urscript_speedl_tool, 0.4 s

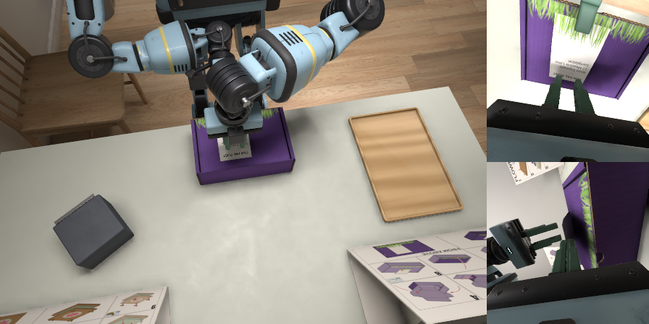R -44 675 445, 15 20 -97, -2 98 20, 0. L -30 659 355, -1 100 0, 99 1 16, 22. Base. Camera 784, -1 91 42, 100 2 0

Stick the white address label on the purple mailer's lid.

speedl(in_tool([-0.001, 0.037, 0.005, -0.21, 0.00, 0.00]), a=5) # right
rq_move(255) # right
speedl(in_tool([-0.013, 0.001, 0.079, 0.00, 0.00, 0.00]), a=5) # left
rq_move(204) # left
set_base([0.000, 0.000, 0.000])
